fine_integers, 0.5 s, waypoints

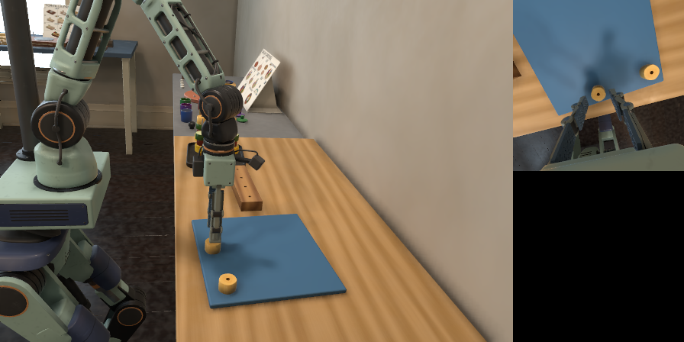R 366 -167 77, 0 0 -100, 0 -100 0, 50. Base. Camera 278 -940 578, 20 89 -42, 98 -17 9
36591,-16735,7734,31395,-42,-24,5024,0,0,0

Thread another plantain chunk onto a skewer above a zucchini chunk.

36598,-16662,4053,31381,-45,-21,5024,1,-14,0
